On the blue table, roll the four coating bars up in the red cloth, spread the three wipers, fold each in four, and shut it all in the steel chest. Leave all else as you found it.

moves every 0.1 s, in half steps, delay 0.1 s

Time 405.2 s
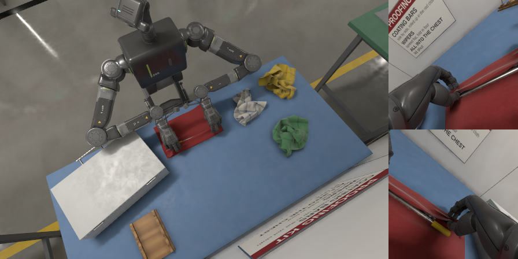C567 R462786345515595473545469416015t515532624i524562626m506563626r490541563l478540557e372744345 L512786369515595473455531584017t514469624i524438625m506437625r490460565l479461559e563742442

R503498497t499496500i500501500m500500499r500500502 L502496494t501500500i500498500m500499500r500500501l500500501
R501498496t500490500i500506500m500506500r500500502l501500501 L501496496t500505500i500494500m500494500
R501498496t500494500i500501500m500502500 L501496496t500501500i500499500m500499500
R501498496t500489500i500506500m500507500r500499501 L503496497t500506500i500494500m500494500
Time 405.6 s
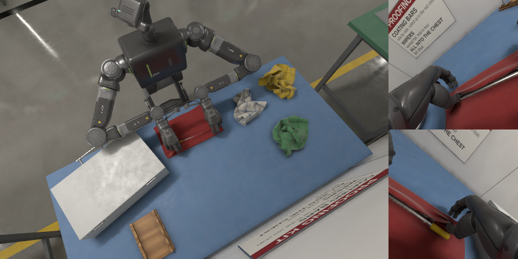C567 R463785344515595473545469416025t515526624i524566626m506566625r490541566l479540559e372743345 L513786368515595473455531584024t515473624i524433626m506433625r490460566l479461560e563742442

R501498496t500494500i500502500m500502500l500499501 L503496497t500501500i500499500m500499500
R504498495t499489500i500507500m500507500 L503496497t500506500i500494500m500494500
R504496495t500499500i500503500m500503500 L501496496t500501500i500499500m500499500
R503496497t500498500i500507500m500507500 L501496496t500506500i500494500m500494500
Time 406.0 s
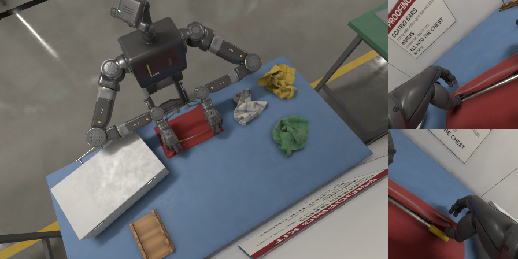C567 R464785342515595473545469416041t515516624i524572626m506572625r490540566l479539560e372743345 L513785367515595473455531584033t515477624i524429626m506429625r490460566l479461560e563741442

R501496496t500502500i500503500m500503500 L501496496t500501500i500499500m500499500
R501496496t500497500i500507500m500506500 L504496495t500506500i500494500m500495500
R501496496e503490497 L503496497t500507500i500494500m500494500
R501496498 L501496498
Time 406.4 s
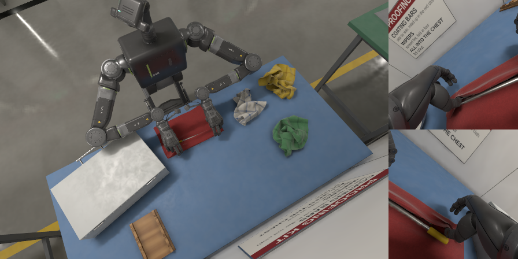C567 R464785341515595473545469416048t515515624i524578626m506578625r490540566l479539560e372742345 L514785366515595473455531584044t515482624i524423626m506423626r490460566l479461560e563741442

Ri500501500
hold
hold
hold
R499498504502500501500t500496500i500504500m500504500 Lt500504500i500496500m500496500
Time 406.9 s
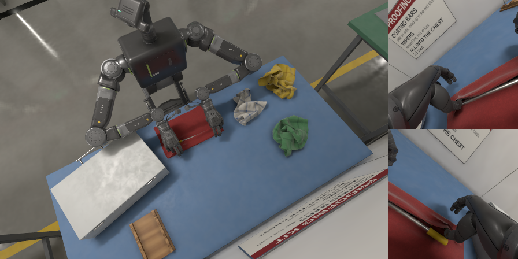C567 R464785341515595473545469416050t515514624i524579626m506579625r490540566l479539560e372742345 L514785366515595473455531584050t515486624i524421626m506420626r490460566l479461560e563741441

Rt500490500i500510500m500510500 L497500503502500501500t500509500i500491500m500491500
R498498506502500501500t500485500i500514500m500515500 Lt500510500i500490500m500490500
R498498506502500501500t500486500i500512500m500513500 L496498505502500501500
R498498506t501489500 L498498506503500500500
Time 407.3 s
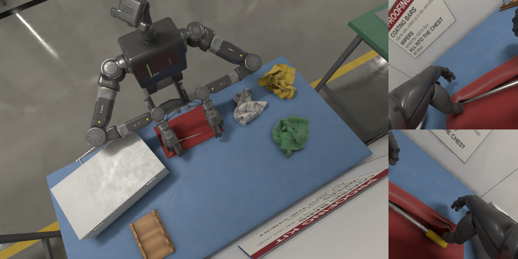C567 R464785342514596474545471416078t515501624i524593626m506594625r490540566l479539560e373742344 L513785366514595474455530584070t514495624i524411626m506410626r490460566l479461560e563741441

R498498506502500501500t501495500 L498498506503500500500e501492496
R498498506t500499500 L497498503502500501500
R498496506504500501500i500502500m500501500 L497498503503500503500t501497500i500502500m500503500
R499494504512500505500 L496496502510500506500t501496500i500501500m500502500
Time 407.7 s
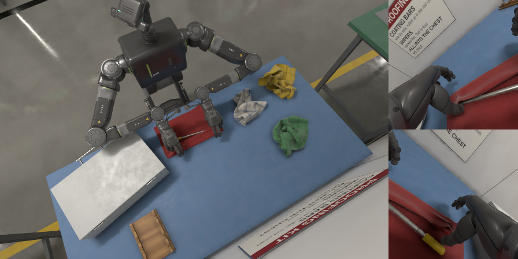C567 R463785343513596476545472415085t515496624i524596626m506597625r490540566l479539560e373742344 L513785367513596476455528585071t515496624i524410626m506410626r490460566l479461560e563740441

R499492502518500510500 L496492499518500510500t501489500i499504500m500505499r500500498l500500498
R500492500521500513500 L494490498522500511500t500499500i499500500m500501500r499500500l501500500
R502490501524500512500 L496490499524500512500i500501500
R502490501524500512500 L496490499524500512500r500500501l500500501
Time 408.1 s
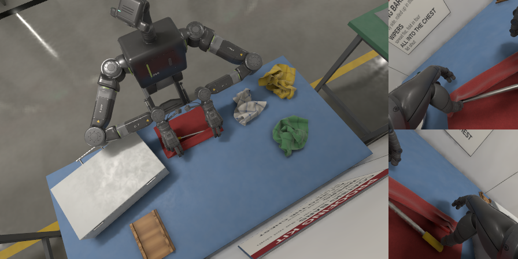C567 R463784344505599490547489412086t515496624i524598626m506597625r490540566l479539560e374739343 L512784367506599490453512588064t515491624i523412626m506413625r490460566l479461559e563737439

R500490503522500511500 L494490498522500511500t500502500
L496492499515500507500
R499496502506500502500 Lt500501500
hold
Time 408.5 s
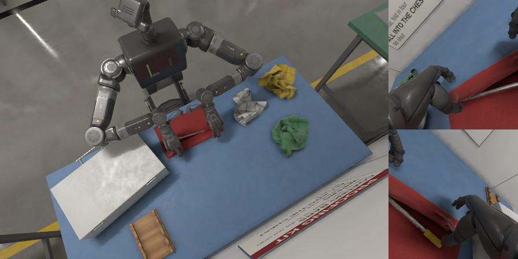C567 R463783344500600500547500412086t515496624i524598626m506597625r490540566l479539560e375737342 L511783367500600501453499588065t515493624i524413626m506413626r490460566l478461560e563735437

hold
hold
L500498500
R501498498 L501498498 B498500500
R502498494 L501498496 B497500500
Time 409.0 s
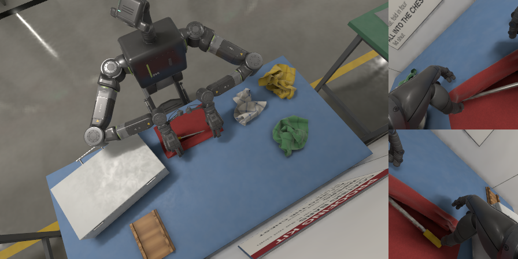C567 R463783344500600500547500412086t515496624i524598626m506597625r490540566l479539560e375737343 L511783367500600500453500588066t515493624i524413626m506413626r490460566l478461560e563735437

R504498493 L501498493 B495501500
R504498490 L503498487 B493501500
R505498485 L506498484e498492493 B491501500
R504496483 L506496484 B490502500
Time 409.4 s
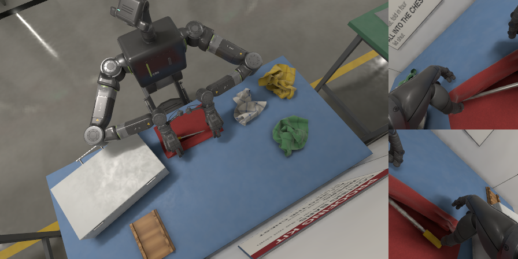C567 R463783344500600501547500412086t515496624i524598626m506597625r490540566l479539560e374736345 L511783366500600501453500588066t515493624i524413626m506413626r490460566l478461560e561735438

R507498480 L507498480 B489502500
R510498477 L508500478 B487502500
R509498474e505490497 L509498474 B486502500
R508498472 L509496474 B485502500
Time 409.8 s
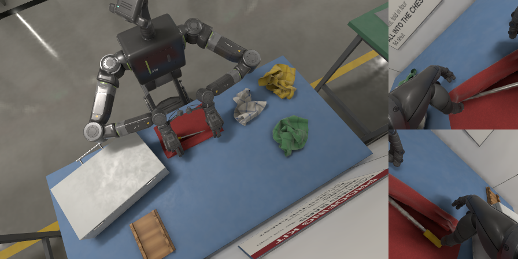C567 R463783344500600501547501412086t515496624i524598626m506597625r490540566l479539560e373735350 L511783367500600501453499588066t515493624i524413626m506413626r490460566l478461560e559734442

R509498474 L511496472 B485502500
R512498471 L511498469 B484502501
R511496469 L511498469 B484502500
R511498469 L512498471 B484502500
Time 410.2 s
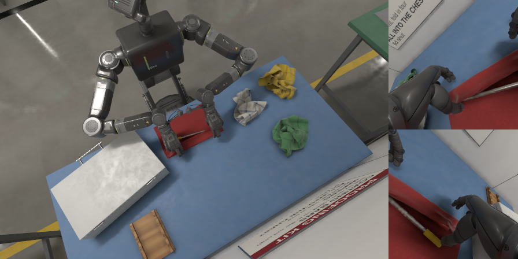C567 R463783344500600501547501412086t515496624i524598626m506597625r490540566l479539560e372734356 L511783367500600501453499588066t515493624i524413626m506413626r490460566l478461560e555734446

R511498469 L511498469 B484503500
R511498469 L511498469 B484503501
R511496472 L511498472 B484502500
R511496472 L511498472e495494488 B485502500
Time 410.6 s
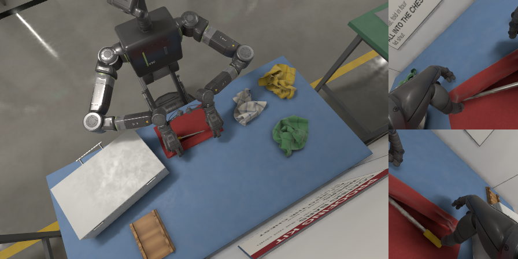C567 R463783344500600501547501412086t515496624i524598626m506597625r490540566l479539560e372734362 L511783367500600501453500588066t515493624i524413626m506413626r490460566l479461560e551734450

R509498474 L508498472e493492486 B486502500
R508498475 L508498475 B487502500
R508498478 L508498478 B488501500
R506498481 L507498482 B489501500
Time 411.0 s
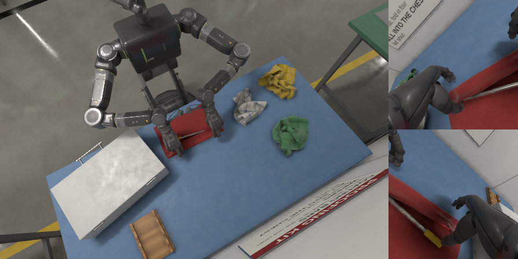C567 R463783344500600501547500412086t515496624i524598626m506597625r490540566l479539560e372734367 L511783367500600501453499588066t515493624i524413626m506413626r490460566l478461560e548733452

R506498484 L506496484 B491501500
R505498485 L505496485 B493502500
R504498490 L504498490 B494501500
R504498493 L504500493 B495501500
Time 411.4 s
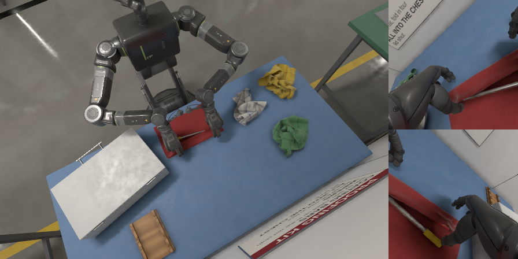C567 R463783344500600500547500412086t515496624i524598626m506597625r490540566l479539560e372734370 L511782367500600500453500588066t515493624i524413626m506413626r490460566l479461560e545733454

hold
hold
hold
R497500503t500499500i500501500m500502500 L499500502
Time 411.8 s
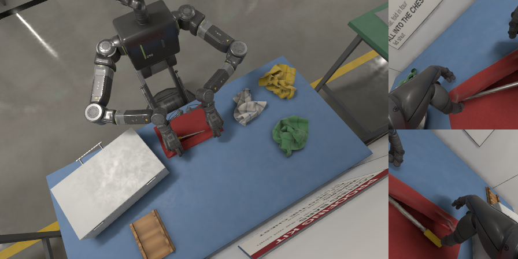C567 R463783344500600500547500412086t515496624i524598626m506597625r490540566l479539560e372734371 L511783367500600500453500588066t515493624i524413626m506413626r490460566l479461560e545733454

R496500507t500493499i500506499m500507500 L499502502
R495500509t500492499i500508499m500509500 L497502503
R495502509 L499502502
R495502509 L499504502
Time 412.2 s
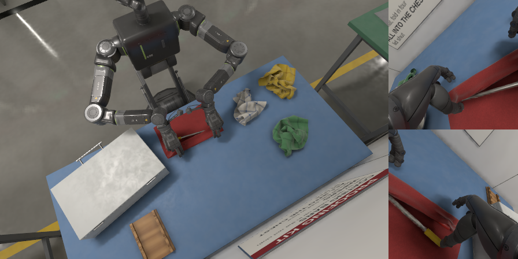C567 R463783345500600500547500412096t515489623i524605624m506605625r490540566l479539560e371734371 L511783367500600500453500588066t515493624i524413626m506413626r490460566l478461560e545733454

R495502509 L499504502
R495502509 L499504502
R496502507 L499504502
R498508506 L500508503
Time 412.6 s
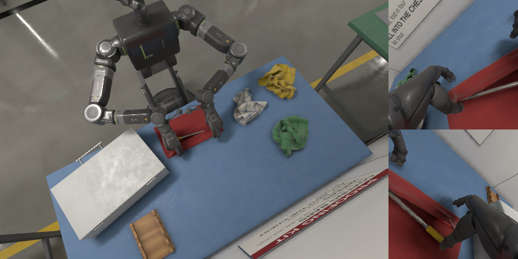C567 R462784347500600500547500412096t515488623i524604625m506606625r490540566l479539560e370735371 L511785367500600500453500588066t515493624i524413626m506413626r490460566l478461560e545734454

R499512504 L500512503
R500516503 L500514503
R502516501 L499514502
R499518502 L499514502
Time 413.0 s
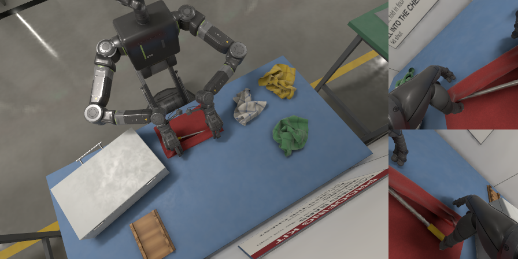C567 R462787347500600500547500412096t515488623i524604625m506606625r490540566l479539560e370737372 L511787367500600500453500588066t515493624i524413626m506413626r490460566l479461560e544735454

R499516502t500502501i500499500m500498500 L500514503t500499500i500501500m500501500
R500508500 L500508503t500496500m500502500r500500499l500500499
R501502498i500499500m500498500 Lt500499500r500500499l501500500
R503498497t500504501 Lt500497500i500501500m500502500
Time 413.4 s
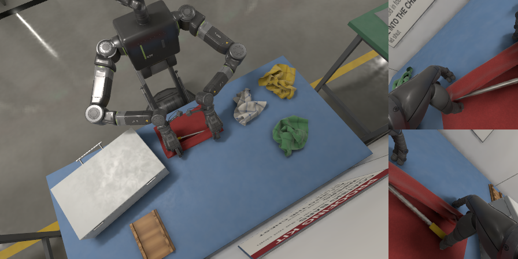C567 R462790347500600500547500412096t515489623i524599626m506605625r490540566l479539560e370738372 L511790367500600500453500588063t515492624i524413626m506414626r490460566l478461559e544737454

R503498497t500509502i500501500m500496500r500501498l500501498 Lt499500500i500502500m500501500r500500501
R504496498t500514503i500498500m500493500r500500497l501500497 Lt500496500i500501500m500502500r500499500
R501496498m500494501r500500497l501501497 Lt500499500i500502500m500501500r500500501
R501496498t501512502i500495501m500494501r500500497l501501497 Lt500501500
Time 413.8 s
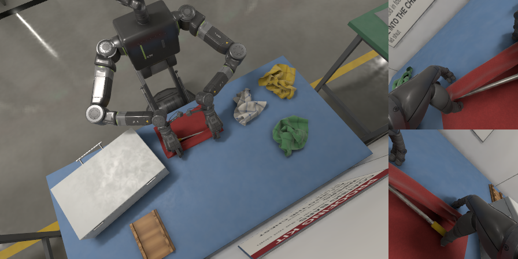C567 R462790346500600500547500412083t515500626i523597627m506599625r490540564l479539558e371738372 L511790367500600500453500588059t515489624i524415626m506416626r490459566l479461560e544737454

R501498496t501505500i500497500r500500497 Lt500501500i500502500m500501500
R503498497t500506500i500496500m500496500r500500497l500500498
R503498497t500501499i500499499m500498499r500500497l500500498 Lt500499500i500501500m500501500
Rt500505499i500497499m500497499l500500498 Lt500495500i500501500m500502500r500500499
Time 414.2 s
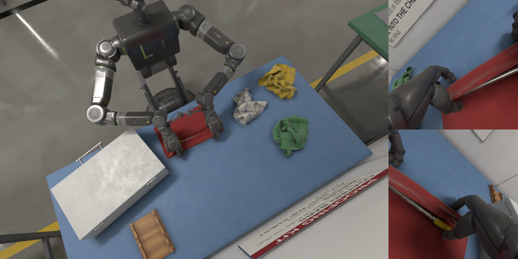C567 R463790345500600501547500412069t515509627i523592627m506594626r490540560l479540555e371738372 L511790367500600500453500588058t515490624i524417626m506417626r490460567l479461560e544737454

R501498498t500502499i500498500r500501497l500501498 Lt500498500i500502500
R503498497t500507499i500495500m500495500l500501498 Lt500497500m500503500
R503496497t500504499r500501498l500501498 Lt500500499m500501500
R503496497t500508498i500494499m500494499r500501499 Lt500501500
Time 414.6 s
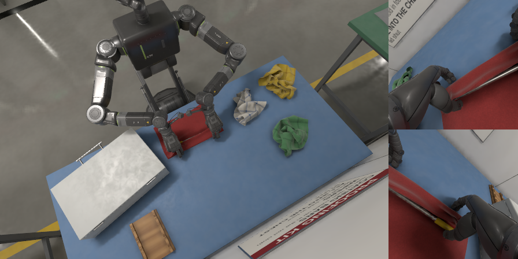C567 R463790344500600500547500412060t515513626i523588627m506590625r490541557l478541552e372738372 L511790367500600500453500588053t515487624i524418626m506419626r490460566l479461560e544737454

Ri500494499m500494499r499501499l500501499 Lt500501500m500501500
R501498498t500492499i501500499m500498500r500499509l501498508 Lt500499501i500501500
R503498497t500492500i501499500m500498501 Lt500498500i500502500
R503498497t500493500i500499500 Lt500495500m500502500
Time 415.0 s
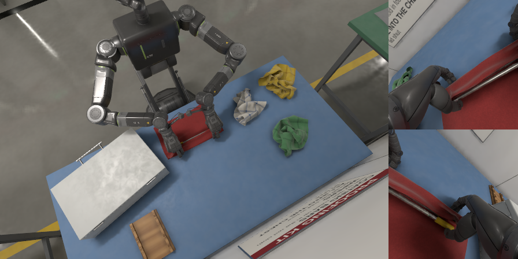C567 R464790343500600500547500412057t515512624i524584625m506585625r490540561l479540555e372738372 L511790367500600500453500588052t515487625i524419626m506420626r490460566l479461560e544737454

R501498498t500499500m500499500l500500502 Lt500499500m500501500
Rt500501500
hold
hold
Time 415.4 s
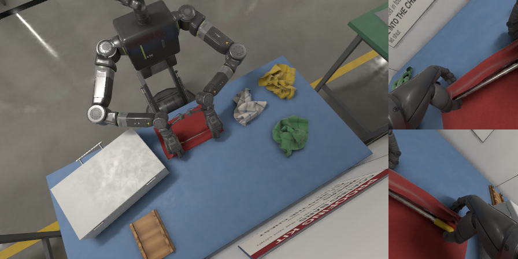C567 R464790343500600500547500412059t515509624i524583626m506583625r490540566l479539559e373738372 L511790367500600500453500588049t515485625i524420626m506421626r490460566l479461560e544737454

Rt500506500i500495500m500494500 Lt500495500i500506500m500506500
Rt500511500i500489500m500489500 Lt500489500i500511500m500512500
Rt500502500i500488500m500488500 Lt500489500i500513500m500513500
Rt500499500i500488500m500498500 Lt500502500i500513500m500512500
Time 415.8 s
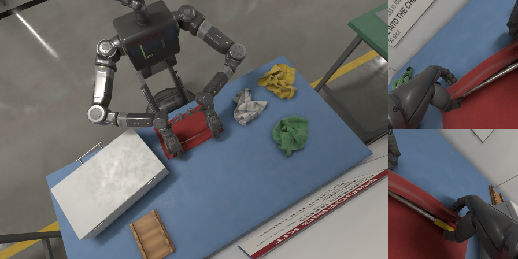C567 R464790343500600500547500412054t515511625i524579626m506579626r490540566l479539559e373738372 L511790367500600500453500588036t515480625i524428626m506428626r490460566l479461560e544737454

Rt500507500i500498499m500498499 Lt500492498i500505499m500505498l500500499
Rt500516499i499497498m500496498r500500498l500500498 Lt501487497i499505498m500505497r500500498l500500498
Rt501523498i499494498m500493498r500500497 Lt501486498r500500497l500500498
Rt501522498i499492499m500491498l501500497 Ll500500498
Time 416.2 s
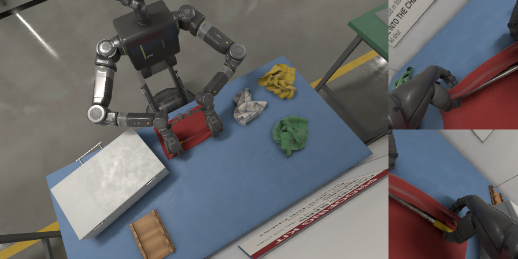C567 R464790343500600500547500412053t515509624i524578625m506577625r490540564l479539558e373738372 L511790367500600500453500588032t515480624i524433625m507433625r490460565l479461558e544736454

Rt501521497r500500497 Lr500499498l500499498
Ri499491499r500500497l501501498 Lr500499498
Rr500500497l500500498
R500500500t501521498r500500497l500500498
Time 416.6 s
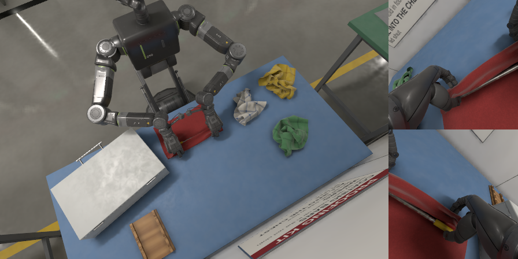C567 R464790343500600500547500412052t515510624i524578625m507577625r491540561l479540555e373738372 L510789367500600500453500588029t515478624i523433625m507434625r490459562l479460556e544736454

Rl500500498
Rr499501497l500501498
Rt501521497l500501498
hold
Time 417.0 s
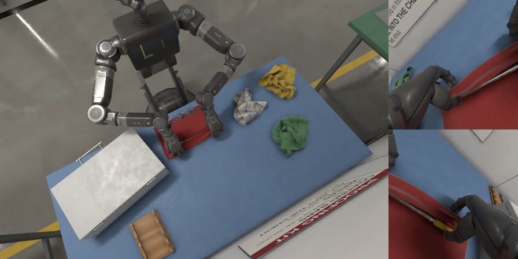C567 R464790343500600500547500412052t515510624i524578625m507577625r490541557l479541552e373738372 L510789367500600500453500588029t515478624i523433625m507434625r490459562l479460556e544736454

Rr500501499l500501499
Rr500502499
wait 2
Ri499491499
hold
